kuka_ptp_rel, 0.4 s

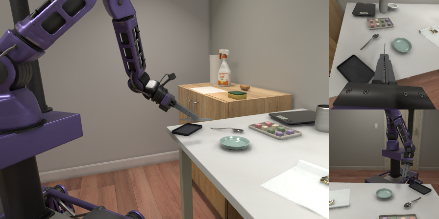R joints -37 45 30 122 47 -55 147, 373 450 828, 72 38 -58, 48 -88 1, 2. Torso joints 63. Camera 714 -341 1063, -50 84 -23, 87 50 -6

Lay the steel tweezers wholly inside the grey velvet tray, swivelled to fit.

PTP_REL {A1 0.80, A2 2.91, A3 1.08, A4 -0.12, A5 -15.17, A6 4.16, A7 -0.66}
GRIP(0.0)
